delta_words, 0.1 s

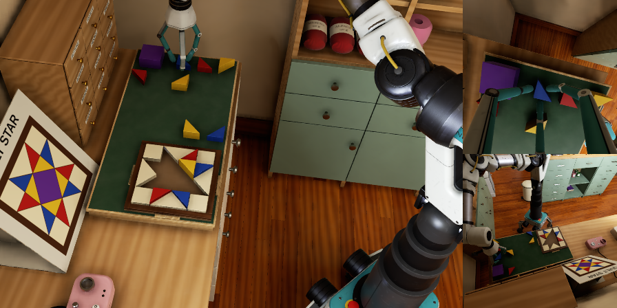R -76 1111 1202, 0 100 0, 93 0 -36, 33, tips 0 -23 200, 20 11 199, -20 12 199. Base. Camera 1165, 5 79 61, 100 -6 0

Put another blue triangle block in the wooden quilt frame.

R close 9t500505500i496498500m504497500 B500500500
